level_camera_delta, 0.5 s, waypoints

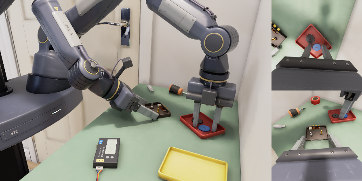R 42 296 562, 77 57 27, 32 0 -95, 83. L 195 296 476, 0 100 0, 90 0 -44, 38. Camera 314, 1 39 92, 100 -2 0

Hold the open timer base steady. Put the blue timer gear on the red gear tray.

R500500501500500500518 L500500500500500500500
